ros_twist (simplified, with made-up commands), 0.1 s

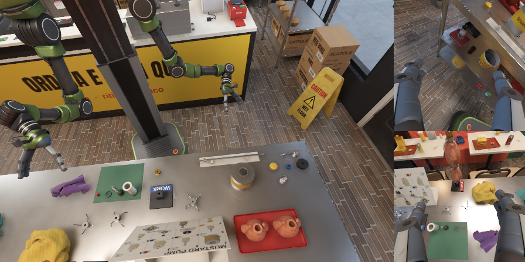R 576 -354 1209, 76 -20 -62, -25 -97 0, 126, tips 0 -75 146, 12 74 147, -12 74 147. L 346 585 861, 75 7 -66, 34 -89 29, 126, tips 0 75 145, 12 -74 147, -12 -74 147. Base. Camera 1073 107 1830, -55 15 -82, 38 92 -8

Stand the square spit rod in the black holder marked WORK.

right_twist: {linear: {x: 0.000, y: 0.000, z: -0.083}, angular: {x: 0.00, y: 0.00, z: 0.00}}
right_gripper: {position: 0.126}
right_thumb: {thumb_x: 0.000, thumb_y: 0.000, thumb_z: 0.000}
right_index: {index_x: 0.000, index_y: 0.000, index_z: 0.000}
right_middle: {middle_x: 0.000, middle_y: 0.000, middle_z: 0.000}
left_twist: {linear: {x: 0.000, y: -0.001, z: -0.085}, angular: {x: 0.00, y: 0.00, z: 0.00}}
left_gripper: {position: 0.126}
left_thumb: {thumb_x: 0.000, thumb_y: 0.000, thumb_z: 0.000}
left_index: {index_x: 0.000, index_y: 0.000, index_z: 0.000}
left_middle: {middle_x: 0.000, middle_y: 0.000, middle_z: 0.000}
cmd_vel: {linear: {x: 0.000, y: 0.000}, angular: {z: 0.00}}
